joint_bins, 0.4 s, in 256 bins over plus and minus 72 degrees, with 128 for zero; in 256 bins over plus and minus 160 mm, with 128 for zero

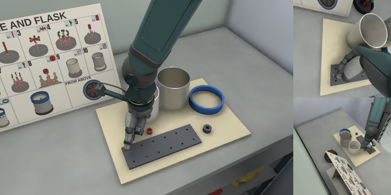R joints -33 62 94 23 82, 462 306 29, -39 45 -80, 53 -60 -60, 3, tips 21 21 124, 20 40 114, 5 40 64. Torso joints 817. Base. Camera 131 447 573, 61 -34 -72, -50 -87 -1

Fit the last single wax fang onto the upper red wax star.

128 126 129 129 128 5 128 128 128 128 128 128 128 128 128 128 128 128 128
